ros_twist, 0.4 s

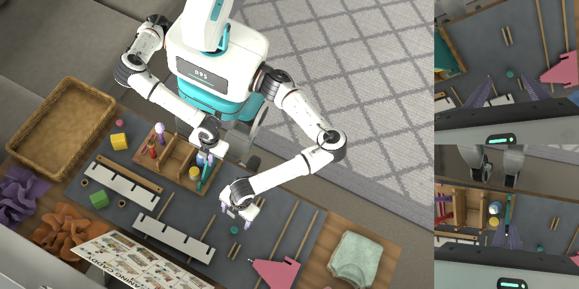R 330 136 149, -1 0 -100, -2 100 0, 8. L 460 320 128, 0 0 -100, 17 99 0, 85. Base. Camera 904 443 1583, -40 -20 -89, -49 87 3

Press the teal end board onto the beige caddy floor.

right_twist: {linear: {x: 0.001, y: 0.001, z: 0.001}, angular: {x: 0.00, y: 0.00, z: 0.00}}
right_gripper: {position: 0.024}
left_twist: {linear: {x: 0.000, y: 0.000, z: 0.000}, angular: {x: 0.00, y: 0.00, z: 0.00}}
left_gripper: {position: 0.085}
cmd_vel: {linear: {x: 0.000, y: 0.000}, angular: {z: 0.000}}
